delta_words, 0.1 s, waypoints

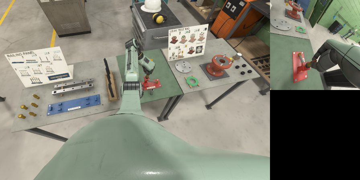R 101 735 608, 1 100 1, 91 0 -42, 0, tips 19 42 149, 23 67 151, 8 54 75, -13 52 68. Base. Camera 1791, 0 86 52, 100 0 0

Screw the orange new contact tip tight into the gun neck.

R left 1 away 1 cw 5 tipleft 1t506517494i502483493m500500500r500500500 B499500500
